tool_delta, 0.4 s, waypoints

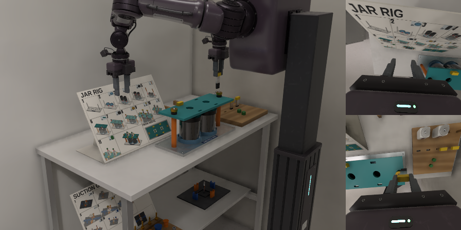R 215 407 1764, 0 100 1, 66 0 76, 31. L -202 410 1456, 0 100 1, 65 0 76, 42. Base. Camera 653, 0 33 94, 100 0 0

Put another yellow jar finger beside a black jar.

R471411472500500500487 L500499500500500500500 B500500500
